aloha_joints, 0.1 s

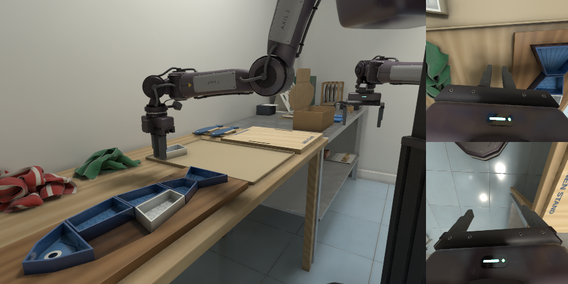R joints -11 1 0 107 13 -96 30, 392 -245 109, 0 0 -100, 68 73 0, 110. L joints 9 8 44 77 43 -90 34, 340 557 75, 0 0 -100, -86 -52 1, 22. Torso joints 836. Base. Camera -477 589 314, 94 -24 -25, -25 -97 -3
[0.156, 0.146, 0.761, 1.351, 0.744, -1.565, 0.598, 0.20, -0.193, 0.025, -0.003, 1.875, 0.231, -1.683, 0.532, 1.00, 0.836, 0.000, 0.000, 0.000]

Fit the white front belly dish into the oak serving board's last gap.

[0.255, 0.160, 0.645, 1.248, 0.762, -1.533, 0.672, 0.20, -0.194, 0.025, -0.003, 1.875, 0.231, -1.683, 0.531, 1.00, 0.836, 0.000, 0.000, 0.000]
